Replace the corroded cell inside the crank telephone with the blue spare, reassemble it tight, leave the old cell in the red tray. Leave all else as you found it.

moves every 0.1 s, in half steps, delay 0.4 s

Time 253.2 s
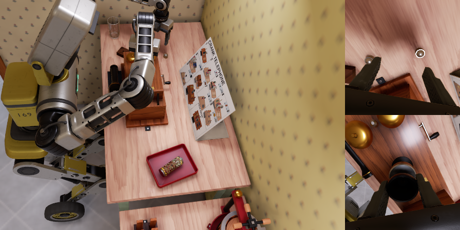C557 R494736459500600500599500484046e491689388 L509761524500600500587500450073e438706540

R499502498500546500500
R500502500500592500500e489480499
R498502501500610500500
R498502501500612500500
R498502501500612500500
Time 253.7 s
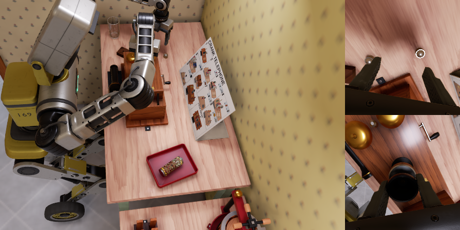C557 R494736459500600500596500472046e491689387 L509761524500600500587500450073e438706540

R498502501500612500500e482476502
R498502501500612500500
R499502503500612500500
R499502503500610500500e480474504
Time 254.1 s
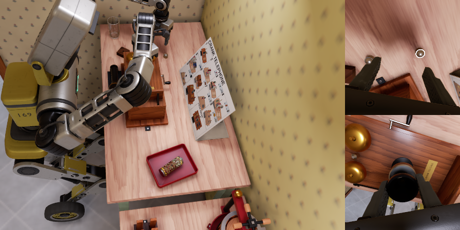C557 R494736459500600500544500410046e489684387 L509761524500600500587500450073e438706540

R499502503500610500500
R499502503500612500500
R499502503500612500500e475478508
R501502504500612500500
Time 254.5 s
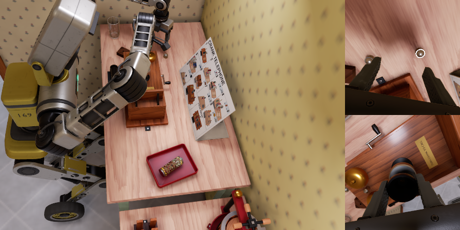C557 R494736459500600500463500407046e484679388 L509760524500600500587500450073e438706540

R501502504500610500500
R501502504500610500500e470478512
R501502504500612500500
R501502504500612500500
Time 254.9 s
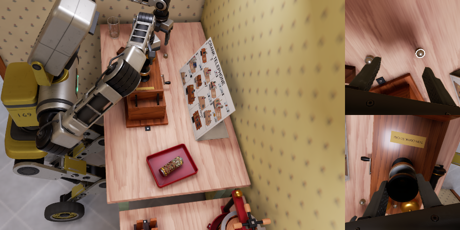C557 R494737459500600500406500465046e479674389 L508761524500600500587500450073e438706540

R503502503502612499500e487492504
R503502501502612499500e498498501
R503502501500612500500e504502499
R503502501500610500500e504502499
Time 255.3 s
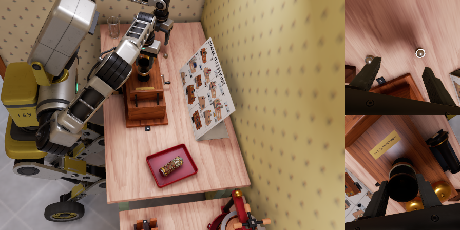C557 R494737459500600500411500546046e473669391 L508761524500600500587500450073e438706540

R503502501500610500500e500500500
R503502501500612500500e498498501
R502502499500612500500e500500500
R502502499500612500500e499500498
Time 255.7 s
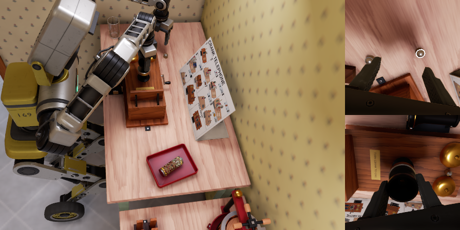C557 R494737459500600500474500597046e473669391 L509761524500600500587500450073e438706540

R502502499500612500500e498500501
R502502499500612500500e498498501
R502502499500606500500
R499502498500576500500
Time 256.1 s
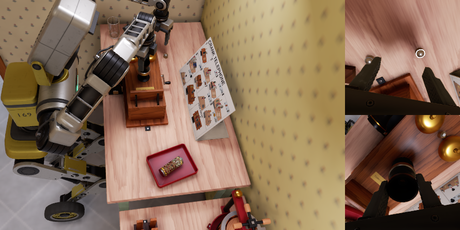C557 R494737459500600500554500584046e473669391 L508761524500600500587500450073e438706540

R499502498500544500513
R500502500500518500500
hold
R501498502500500500500
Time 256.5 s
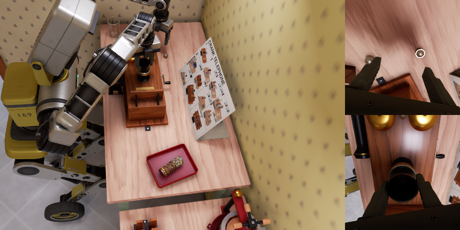C557 R494737459500600500596500526046e470667392 L509761524500600500587500450073e438706540

R500498500500492500500
R500500500500454500500
R500500500500412500500
R502500499500392500500
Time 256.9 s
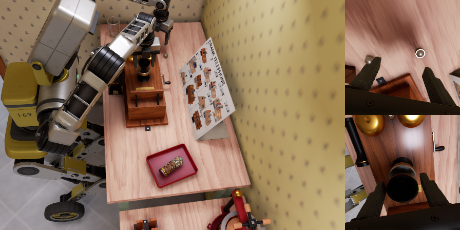C557 R494737459500600500598500518059e470667393 L509761524500600500587500450073e438706540

R500500500500390500500
R500500500500390500500
R500500500500390500500
R500500500500388500500
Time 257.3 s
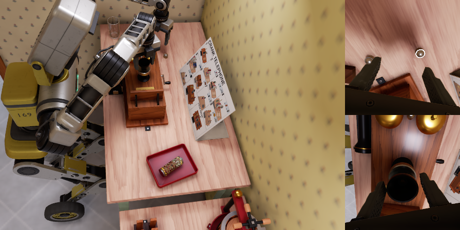C557 R494737459500600500575500567059e475670391 L509761524500600500587500450073e438706540

R500500500500388500500
R500500500502390499500
R500500500502390499500
R500500500500388500500e516520497
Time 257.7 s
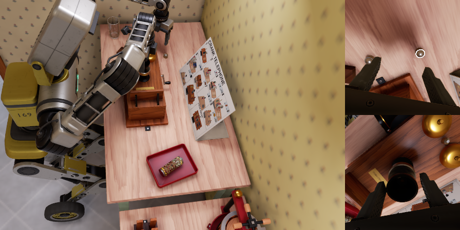C557 R494737459500600500501500600059e481675389 L509761524500600500587500450073e438706540

R500502500500388500500
R500502500500390500500
R500500500500390500500
R500500500500388500500
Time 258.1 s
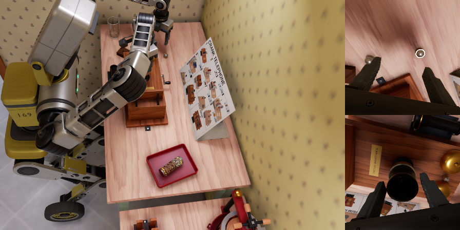C557 R494737459500600500427500568059e486680387 L509761524500600500587500450073e438706540

R500500500500388500500
R500500500500390500500
R500500500500390500500e507514502
R500500500500388500500
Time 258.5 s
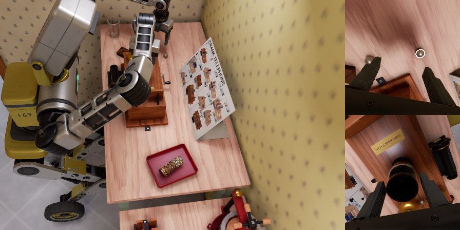C557 R494737459500600500400500491059e489686387 L509761524500600500587500450073e438706540

R500500500500388500500
R500500500500390500500
R500500500500390500500
R500500500500388500500
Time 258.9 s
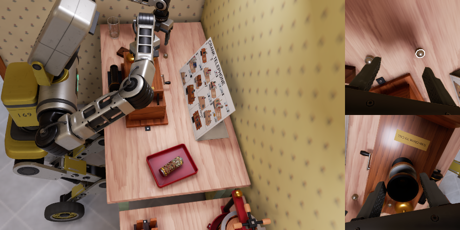C557 R494737459500600500439500421059e492690388 L509761524500600500587500450073e438706540

R500502500500388500500
R500500500500388500500
R500500500500388500500
R500500500500390500500
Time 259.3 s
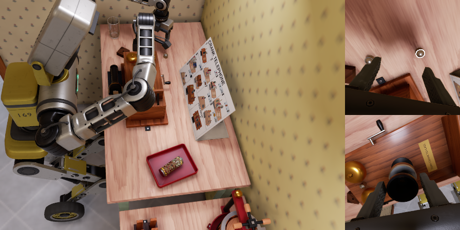C557 R494737459500600500518500402059e493694388 L509761524500600500587500450073e438706540

R500502500500396500500e502506499
R498500501500424500500
R500500500500456500460
R500500500500480500460
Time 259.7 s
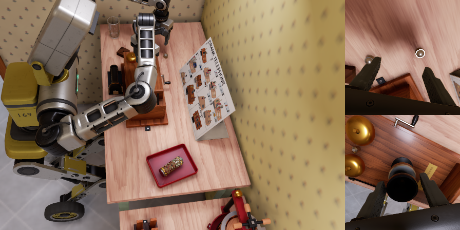C557 R494737459500600500585500447059e495698389 L509761524500600500587500450073e438706540

R500500500500492500460
R500500500500498500490
R500500500500500500490
R500500500500500500490
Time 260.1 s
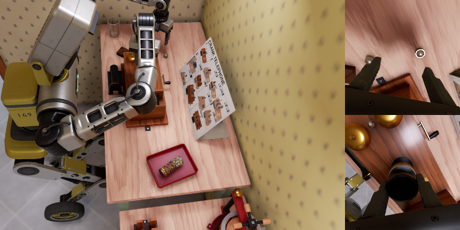C557 R494737459500600500599500484046e495698389 L509761524500600500587500450073e438706540

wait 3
R500500500500548500500
R500500500500594500500
R500500500500610500500
R500500500500610500500
R500500500500612500500
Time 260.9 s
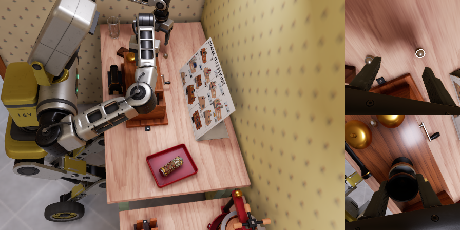C557 R494737459500600500598500481046e495698389 L509761524500600500587500450073e438706540

R500500500500612500500
R500500500500610500500
R500500500500612500500
R500500500500612500500e491478497
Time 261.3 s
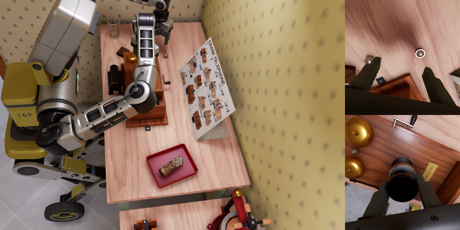C557 R494737459500600500553500415046e494695388 L509761524500600500587500450073e438706540

R500500500500612500500
R500500500500612500500
R501500502500612500500
R501500502500610500500
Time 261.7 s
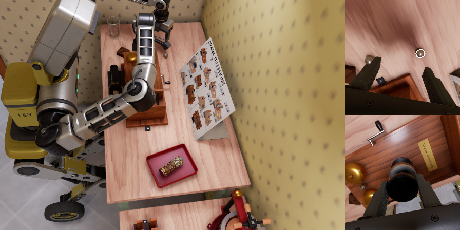C557 R494737459500600500473500404046e492691388 L509761524500600500587500450073e438706540

R501500502500610500500
R501500502500612500500e485474499
R501500502500612500500
R501500502500612500500
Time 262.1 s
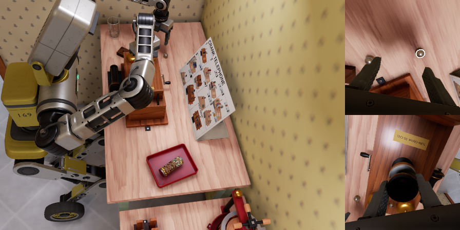C557 R494737459500600500410500456046e490687387 L509761524500600500587500450073e438706540

R501500502500612500500
R501500502500610500500
R501500502500610500500
R501500502500612500500e476474504
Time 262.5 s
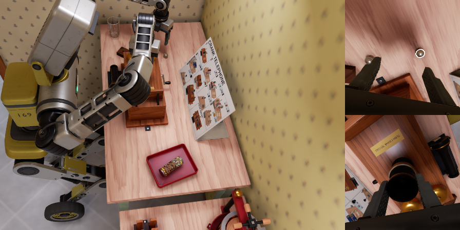C557 R494737459500600500407500536046e487682387 L509761524500600500587500450073e438706540

R501500502500612500500
R501500502500612500500
R501500502500612500500
R501500502500610500500
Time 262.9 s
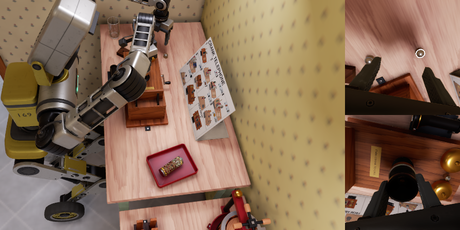C557 R494737459500600500464500593046e483677388 L509761524500600500587500450073e438706540

R501500502500610500500e468476512
R501500502500612500500
R501500502500606500500
R500500500500576500500
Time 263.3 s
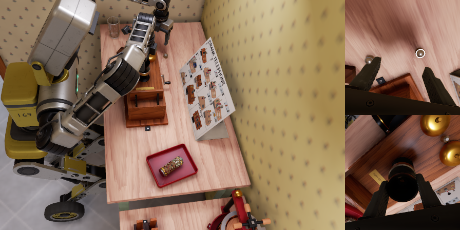C557 R494737459500600500546500589046e478672390 L509761524500600500587500450073e438706540

R500500500500544500513
R500500500500518500500
hold
R500500500498500501500
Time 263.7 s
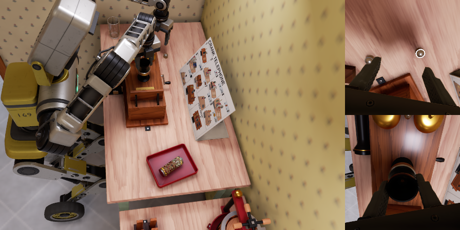C557 R494737459500600500595500531046e472668392 L509761524500600500587500450073e438706540

R500500500498492501500
R500502500500454500500
R500500500502412499500
R500500500500392500500
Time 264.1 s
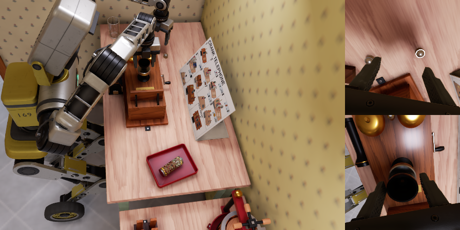C557 R494737459500600500598500518059e471668392 L509761524500600500587500450073e438706540

R500500500500390500500
R500500500500390500500
R500500500500388500500
R500500500500388500500e521518493
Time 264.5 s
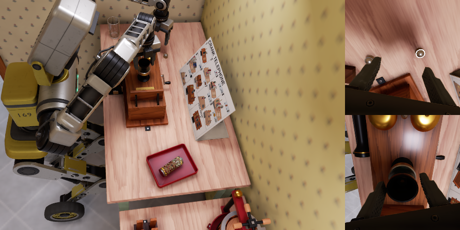C557 R494737459500600500581500558059e476671390 L509761524500600500587500450073e438706540

R500500500500390500500
R500500500500390500500
R500500500502390499500
R500500500502388499500
